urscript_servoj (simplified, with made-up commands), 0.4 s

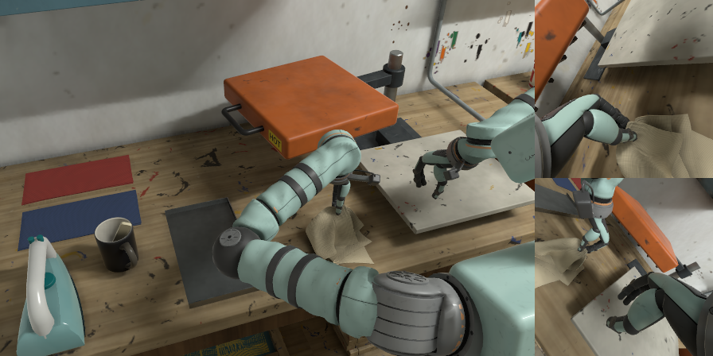R joints 134 54 -97 131 -126 81 -102, 417 -30 153, 0 -1 -100, 98 17 0, 32, tips 13 17 105, 18 61 105, 3 62 105. L joints 72 55 -45 113 101 -105 72, 505 132 70, -19 10 -98, -86 46 21, 0, tips 13 -30 106, 17 -44 106, 3 -42 108. Torso joints 185. Camera -271 556 832, 75 -24 -61, -32 -95 -1
right: servoj([2.3408, 0.9342, -1.6972, 2.2902, -2.2044, 1.4124, -1.7793])
right: rq_move(154)
right: set_thumb([0.013, 0.017, 0.105])
right: set_index([0.018, 0.061, 0.105])
right: set_middle([0.003, 0.062, 0.105])
left: servoj([1.2623, 0.9642, -0.7929, 1.9696, 1.7664, -1.8334, 1.2534])
left: rq_move(255)
left: set_thumb([0.013, -0.030, 0.106])
left: set_index([0.017, -0.044, 0.106])
left: set_middle([0.003, -0.042, 0.108])
set_torso([0.185])

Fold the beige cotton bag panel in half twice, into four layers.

right: servoj([2.3417, 0.9334, -1.6969, 2.2905, -2.2042, 1.4133, -1.7787])
right: rq_move(155)
right: set_middle([0.003, 0.061, 0.105])
left: servoj([1.2404, 0.9888, -0.7504, 1.9872, 1.7818, -1.8054, 1.1676])
left: set_thumb([0.014, -0.046, 0.101])
left: set_index([0.016, -0.034, 0.103])
left: set_middle([0.004, -0.034, 0.103])
